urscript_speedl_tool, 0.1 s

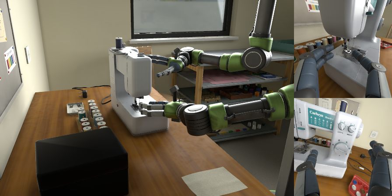R 29 241 1115, -92 0 -38, -36 -34 87, 126, tips 0 -75 146, 12 74 147, -12 73 147. L 3 326 831, -83 9 55, 56 8 83, 45, tips 0 32 145, 12 -31 146, -12 -31 146. Base. Camera 433, 0 34 94, 100 0 0

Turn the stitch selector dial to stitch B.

speedl(in_tool([0.000, 0.000, 0.000, 0.00, 0.00, 0.00]), a=5) # right
rq_move(24) # right
set_thumb([0.000, 0.062, 0.001]) # right
set_index([0.000, -0.062, 0.001]) # right
set_middle([0.000, -0.057, 0.001]) # right
speedl(in_tool([0.000, 0.000, 0.000, 0.00, 0.00, 0.00]), a=5) # left
rq_move(163) # left
set_thumb([0.000, 0.000, 0.000]) # left
set_index([0.000, 0.000, 0.000]) # left
set_middle([0.000, 0.000, 0.000]) # left
set_base([0.000, 0.000, 0.00])
